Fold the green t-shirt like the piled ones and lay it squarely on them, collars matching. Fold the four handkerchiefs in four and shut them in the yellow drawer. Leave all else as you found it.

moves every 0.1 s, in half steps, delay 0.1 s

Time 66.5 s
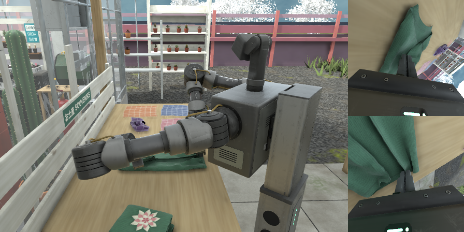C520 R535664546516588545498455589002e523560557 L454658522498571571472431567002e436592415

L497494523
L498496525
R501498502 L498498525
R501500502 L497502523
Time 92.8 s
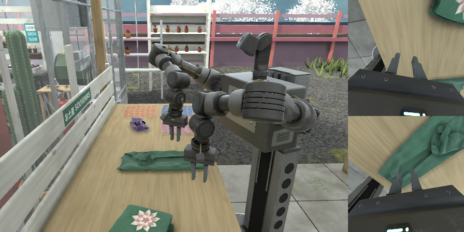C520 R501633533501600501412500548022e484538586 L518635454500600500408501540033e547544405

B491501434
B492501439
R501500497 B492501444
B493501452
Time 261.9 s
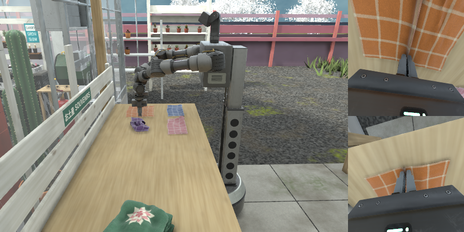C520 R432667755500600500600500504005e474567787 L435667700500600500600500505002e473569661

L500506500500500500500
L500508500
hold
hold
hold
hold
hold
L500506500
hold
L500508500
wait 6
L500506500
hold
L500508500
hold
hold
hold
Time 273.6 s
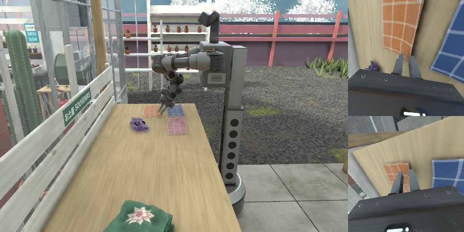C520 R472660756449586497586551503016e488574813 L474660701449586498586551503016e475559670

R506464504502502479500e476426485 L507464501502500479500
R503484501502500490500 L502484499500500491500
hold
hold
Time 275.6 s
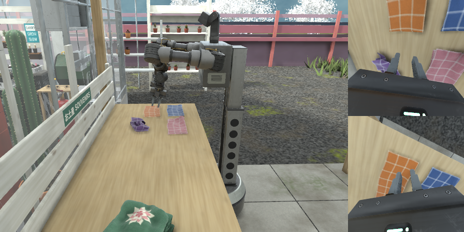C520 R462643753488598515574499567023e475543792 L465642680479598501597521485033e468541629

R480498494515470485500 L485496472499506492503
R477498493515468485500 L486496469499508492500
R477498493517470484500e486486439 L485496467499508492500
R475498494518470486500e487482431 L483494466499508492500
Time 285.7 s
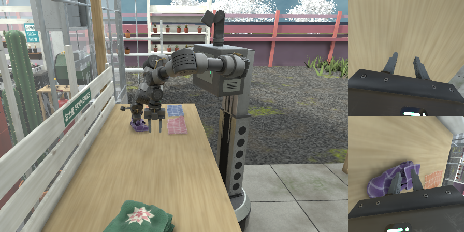C520 R430656648475574562472433569026e466563644 L473639565500600500600500502043e509539526

R492512526
R492506521
R494504516
hold
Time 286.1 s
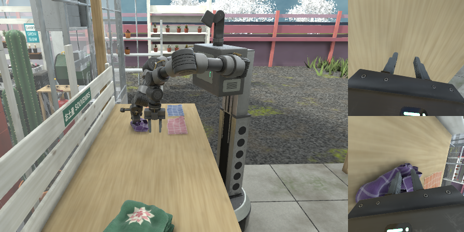C520 R429658653475573563473432568026e464564647 L473639565500600500600500502043e509539526

hold
hold
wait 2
R501498502
hold
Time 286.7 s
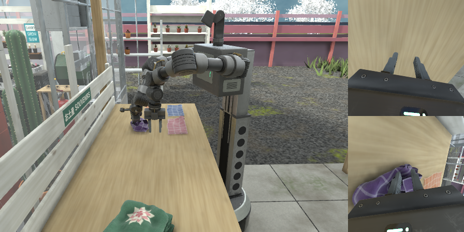C520 R428658653475573563473432568026e464564647 L473639565500600500600500502043e509539526

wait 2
R502500499
R506500499
R512500501
R515500504
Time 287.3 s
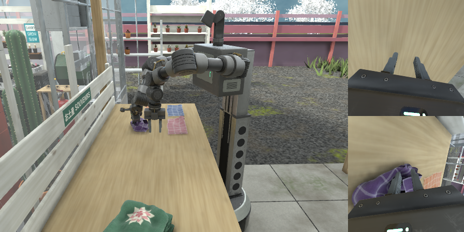C520 R429658653475573563473432568026e464564647 L473639565500600500600500502043e509539526

R518500507
R517500510
R513502510
R509502509500500500493
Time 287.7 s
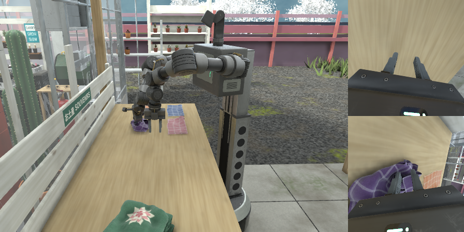C520 R432658655475573563473432568026e462562649 L473639565500600500600500502043e509539526

R505502506
R501502506500500500487
hold
R499502503
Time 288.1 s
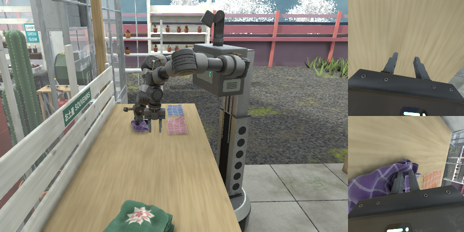C520 R433659656475573563473432568013e462562650 L473639565500600500600500502043e509539526

R501500502500500500487
hold
R500500500
hold
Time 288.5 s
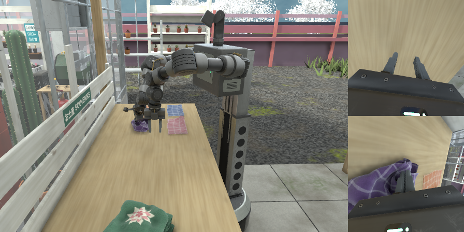C520 R433659657475573563473432568001e462562650 L473639565500600500600500502043e509539526

hold
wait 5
R500494500496504500500
R500488500492510501500
R500482504486518502500 L500498504
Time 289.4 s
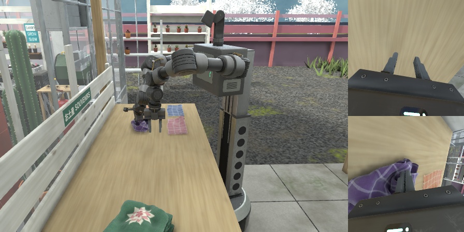C520 R433658656476574562474433570001e460561651 L473639565500600500600500502043e509539526

R501478506483524501500 L500498509500500500497
R501476508481526502500 L499498513500500500497
R504478509479526503500e474452545 L498500516
R506478513479526503500 L497500517500498500500
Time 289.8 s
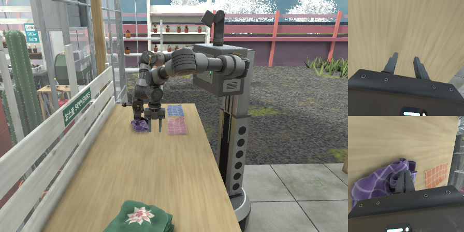C520 R433654658484581556487442580001e455553660 L473639567500600500600500502040e508539527

R506478513481526502500 L496500520
R508484512482526504500 L496502520
R507488510485526505500 L496500521
R507488510485528505500 L495500524502500499500
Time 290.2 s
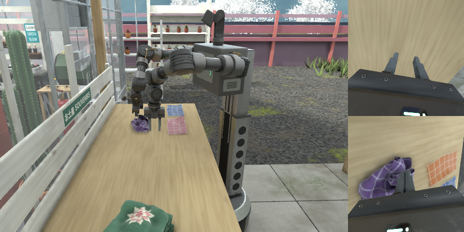C520 R435650660492588547505453588001e450547671 L472639570500600500600500503040e506539530

R509488509485528505500 L493500529
R510488513486528504500 L491502533503500501500
R511488515486528504500 L489502540503500501500
R509488516485528505500 L486504543
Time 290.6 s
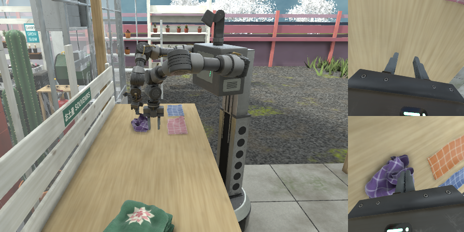C520 R436648662497592539524463590001e447544682 L470639577500600502600500503040e503540534

R511488515485528505500 L485504546502500499500
R512490517485528505500 L488504547502500499500
R512490517486528504500 L489504549503500501500
R512492517486528504500 L486504548503500501500
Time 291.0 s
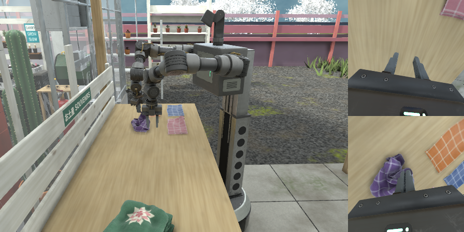C520 R439645666501596529543474586001e445542695 L468640586500600503600500503040e499542541

R511494515486528504500 L486504548503500501500
R511498515484528503500 L486506548
R511500515486528502500 L488506547503500501500
R514500516486530502500e504500553 L489508549
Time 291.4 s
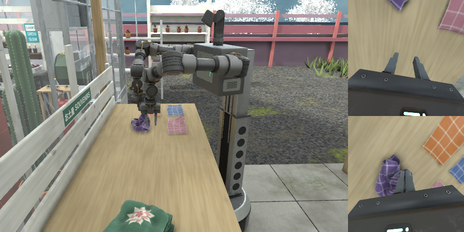C520 R441644669503598518560484578001e444543708 L465641596500600504600500503040e495544549

R513500514488530503500 L487510550500500500500
R513500514488530503500 L488512551
R513502514487528501500 L486512552
R515504515487530501500 L489516553
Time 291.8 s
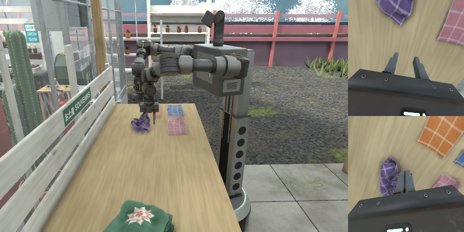C520 R443644672504600509576491565001e445543718 L462643606500600505600500503040e492547559

R515504515487530501500 L487518554
R515504515487530501500 L487520554498500501500
R515506513488528503500 L488520556
R515508513488528503500 L489522558
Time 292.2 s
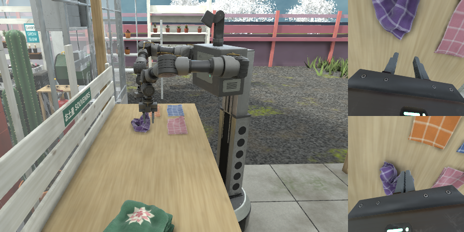C520 R446645675504600499588497548001e447546729 L459647618500600504600500503040e489551571

R515510513487528501500 L488522556
R514508511489524500500 L490518546
R510506509492518501500 L493514534
L497506517
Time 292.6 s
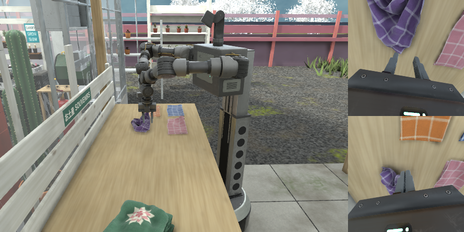C520 R449647677501600490595502531001e450549738 L457651628500600504600500503040e489555582

hold
hold
hold
L500500500
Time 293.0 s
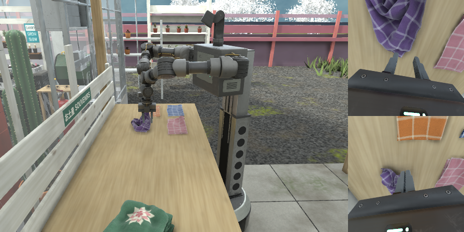C520 R449647677501599489596502529001e450549739 L456652629500600504600500503040e489555582

L499502498500504500500
L499506494498508501500
L498510490498514501500
L497516488498520501500
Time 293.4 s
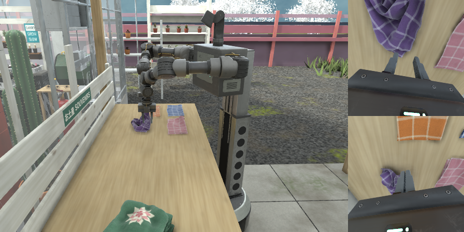C520 R449647678501599489596502529001e450549739 L456653629499600503600501500040e489555582

L498520486497524499500
L499522487497524499500
L498524490498522501500
L498528490498520501500e500520504
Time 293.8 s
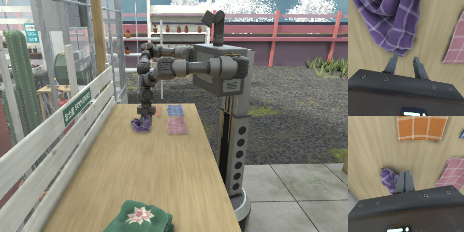C520 R449647678501599489596502529001e450549739 L456657626500600502599500483040e489557583

L498532490498516501500e501532502
L498536495498512501500
L498534496498510501500
L499524498
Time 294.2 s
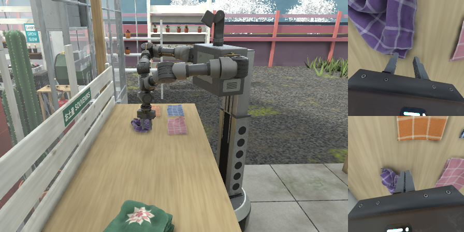C520 R449647677501599489596502529001e450549739 L455664625500600500596500472040e489563585

L499514498498504501500
L500506500
hold
hold
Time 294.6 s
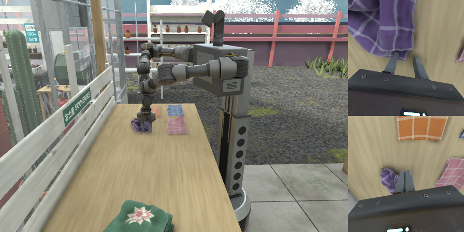C520 R449647678501599489596502529001e450549739 L455667625500600499595500470040e489564586

hold
hold
hold
hold
L500498500
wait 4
L502502499
L502504499
L500504500
L500504500
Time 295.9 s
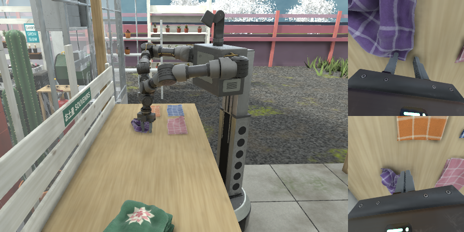C520 R449647678501599489596502529001e450549739 L455667625500600499595500470040e489564586

L500504500
L500504500
L502506499
hold
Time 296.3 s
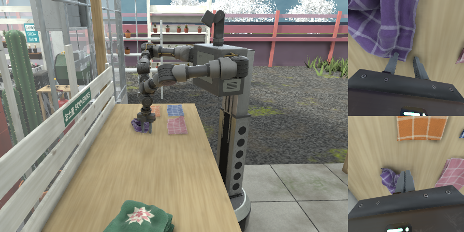C520 R449647678501599489596502529001e450549739 L455667625499600499595500470040e489565586

L502504499
L500504500499500498493
L497504499
R500500500 L496504500499500498486
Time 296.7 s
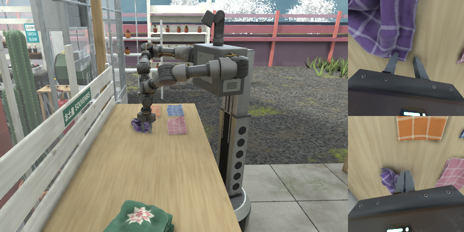C520 R449647678501599489596502529001e450549739 L455667625499600500595500470039e489565586

L496504502
L496504502500500500493
L496504500
L496504500500500500490
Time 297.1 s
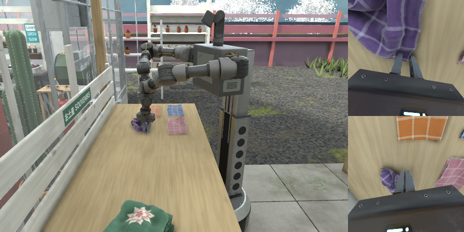C520 R449647678501599489596502529001e450549739 L454667625499600500595500470019e489565587

L494504501499500498490
L492506501499500498494
L493506503500500500495
L493504503500500500495
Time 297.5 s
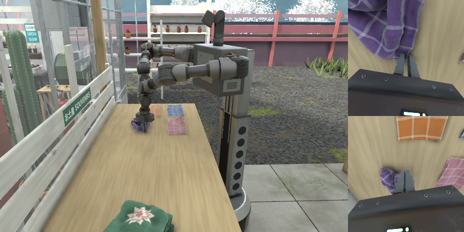C520 R450647678501599489596502529001e450549739 L452667625500600499595500470011e490565589

hold
L496508500
L497506499
hold
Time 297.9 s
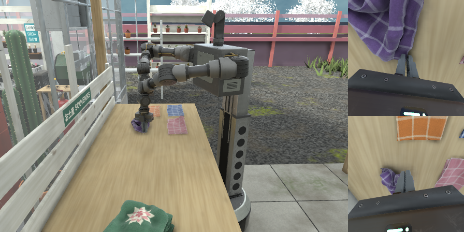C520 R450647678501599489596502529001e450549739 L451667626500600499595500470007e490565590

hold
L502504499
hold
hold
L500506500500500500490
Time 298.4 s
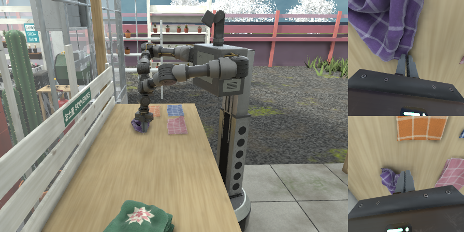C520 R449647678501599489596502529001e450549739 L451667626500600499595500470006e490565590

L500508500
Le503516497
L501508497
L501506497
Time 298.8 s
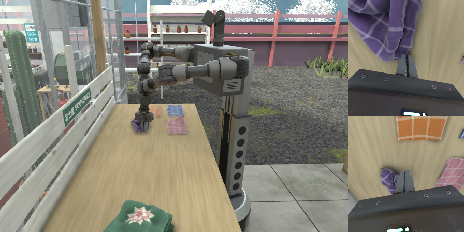C520 R450647678501599489596502529001e450550739 L451667626499600500595501470005e490566589

L501502497
L501498497
L501494497
L501492497
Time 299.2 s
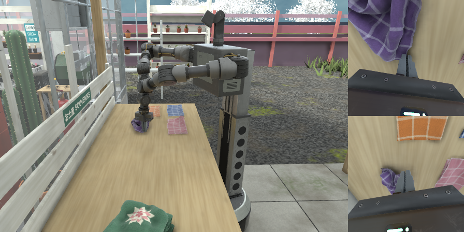C520 R449647678501599489596502529001e450550739 L451666626500600499595500470002e490565589

L500488500
L500490500
hold
hold
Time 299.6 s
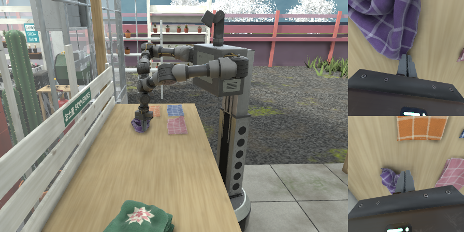C520 R449647678501599489596502529001e450549739 L451664626500600499595500470002e489564588

hold
R499498498 L501488497500494500500
R497492497502500499500 L501474497500488500500
R492484493504500500500 L501458493500482500500
R488476488504500500500 L501450487502480499500
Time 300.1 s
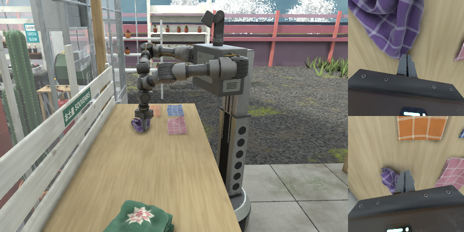C520 R449646677501600491596502529001e450548737 L452659625500600499597500477002e489561586

R487472482504498498500 L501444482502480499500
R487470480504498498500e493472475 L500444480502480499500
R486468478504498498500e493470470 L499446478500480500500
R483468477 L498448477500482500500
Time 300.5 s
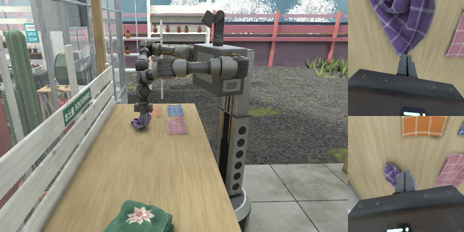C520 R446640673502600493595500530001e448543732 L451648621500600500600500491002e489554579

R482468471503498501500 L498450470499484498500
R482468469 L497452464499484498500
R482468464503498501500 L496456462500486500500e505456467
R481470462 L495458460500488500500
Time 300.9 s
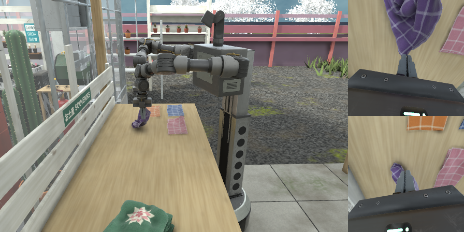C520 R442633667502600495595500532001e447538725 L451638615500600500600500502002e489546573

R481470462 L495458459500488500500
R481468462501498502500 L494460457500488500500
R480468461 L494462457500488500500e509464472
R482468460 L492462458499488498500e511460475
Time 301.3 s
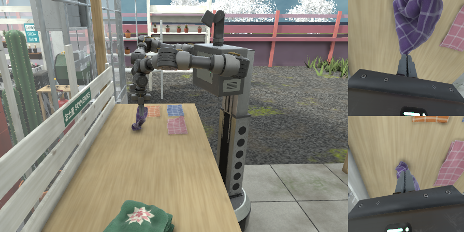C520 R438627659501600496594500533001e447534717 L450630606500600500599500511002e491539566

R482468460 L491462456500488500500e511464475
R479468459503498501500 L491460456500488500500
R479468459 L491462456500488500500
R479468459 L489462457500490500500
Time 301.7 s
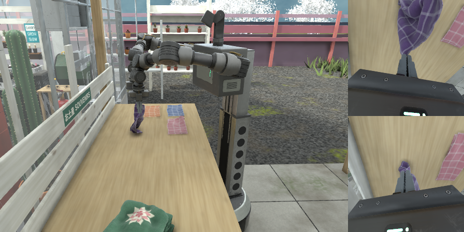C520 R434620650501600497594500534001e447530708 L448622597500600500598500519002e493532560

R479468459 L488462457500492500500
R479468459501500502500 L488462459500492500500e511470486
R478466461 L489462457499492498500e514462492
R479466459503500501500 L489462455500494500500
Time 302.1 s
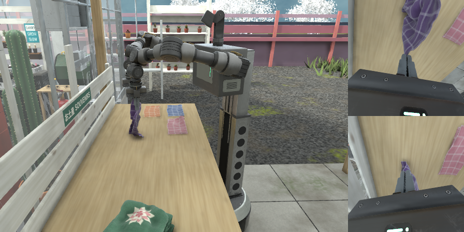C520 R430613642501600498594500534001e448526699 L445614588500600500597499525002e496526557

R479466457e516466442 L487464456500494500500
R478468455e520462441 L489466455498494501500
R478466455501500502500 L489466455498494501500
R479468457 L488466457500494500500
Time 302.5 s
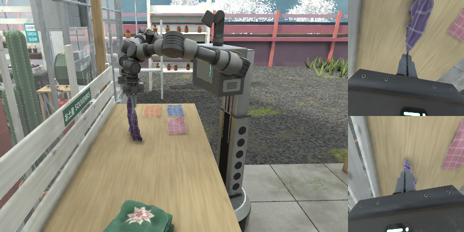C520 R425607633500600499594500534001e451520687 L443607579500600500596500529002e498521555

R477466458501500502500 L487466456500492500500
R478470460503500501500 L488470457500492500500
R483474466 L488474464
R488482473 L492482473500496500500
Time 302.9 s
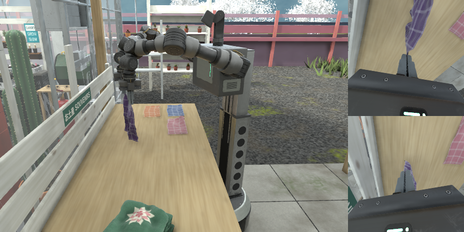C520 R421600625500600500594500534001e455518675 L440600570500600500594500533002e500519554

R492490488 L496490486
hold
hold
hold
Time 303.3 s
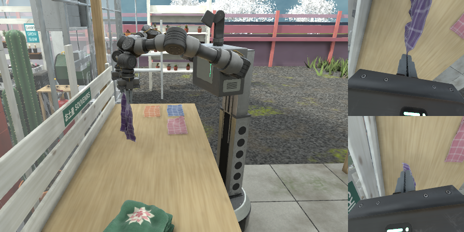C520 R420599623500600500594500534001e456518673 L440599568500600500594500534002e500518554

L502500499
hold
hold
hold
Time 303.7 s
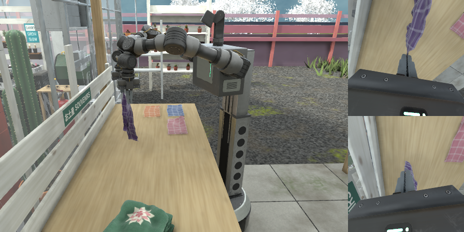C520 R420599623500600500594500534001e456518673 L440599568500600500594500534002e500518554

hold
hold
hold
hold
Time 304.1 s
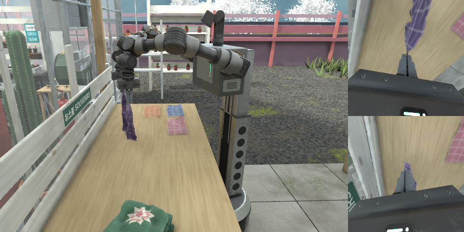C520 R420599623500600500594500534001e456518673 L440599568500600500594500534002e500518554

hold
hold
hold
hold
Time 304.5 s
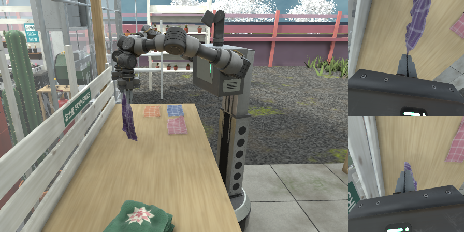C520 R420599623500600500594500534001e456518673 L440599568500600500594500534002e500518554

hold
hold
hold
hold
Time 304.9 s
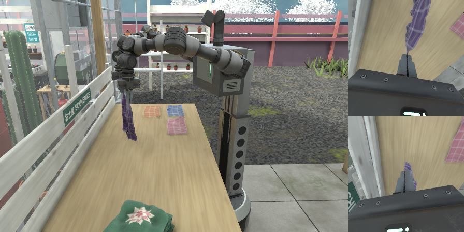C520 R420599623500600500594500534001e456518673 L440599568500600500594500534002e500518554

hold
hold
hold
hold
